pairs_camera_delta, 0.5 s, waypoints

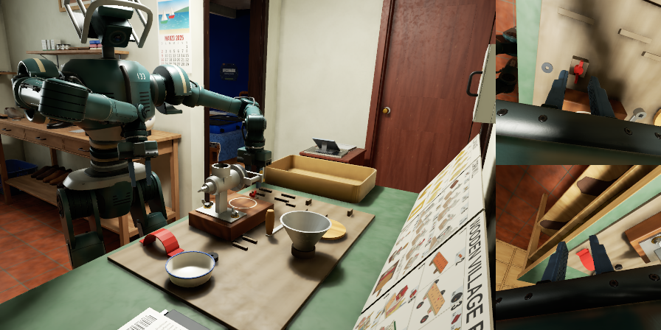R -320 52 991, 13 99 -6, 90 -9 42, 33. L 19 64 1151, -3 96 27, 85 17 -50, 31. Base. Camera 450, 3 -96 -27

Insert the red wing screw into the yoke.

R: position x=+0 y=+0 z=+0 rotation rx=+0.0 ry=+0.0 rz=+0.1 | L: position x=-2 y=+32 z=+8 rotation rx=-0.6 ry=+2.7 rz=+0.5 | base forward=+0 left=+0 turn_left=+0.0
